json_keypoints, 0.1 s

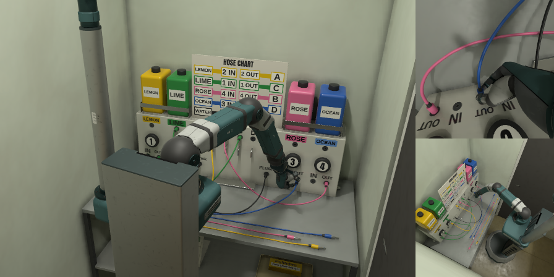R 745 -199 77, 77 -52 -37, -11 47 -88, 3, tips 15 34 124, 16 59 125, 6 45 63. Base. Camera -816 -519 1072, 80 39 -45, 45 -89 1
{"arm": {"points": [653.2, -136.4, 121.6, 746.7, -204.0, 86.6, 744.1, -193.4, 66.7], "thumb": [14.7, 34.4, 124.1], "index": [15.6, 59.4, 125.3], "middle": [6.3, 44.8, 62.7]}, "base": [0.0, 0.0, 0.000]}

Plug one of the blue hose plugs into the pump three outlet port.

{"arm": {"points": [652.6, -136.7, 121.9, 746.2, -203.3, 85.8, 744.0, -193.9, 68.2], "thumb": [16.3, 49.5, 119.0], "index": [18.4, 43.0, 119.0]}}
